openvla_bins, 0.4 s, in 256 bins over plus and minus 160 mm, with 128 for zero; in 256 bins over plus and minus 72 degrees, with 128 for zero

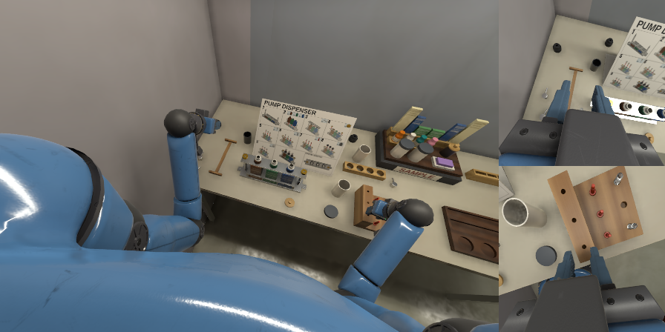R 477 181 731, 14 24 96, 88 42 -23, 28. L -141 -159 723, 20 -21 96, 96 23 -15, 38. Base. Head 18 58. Camera 1653, 0 -53 -85

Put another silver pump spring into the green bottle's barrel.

197 150 134 123 129 133 76 128 128 128 128 128 128 102 128 128 128 128 128
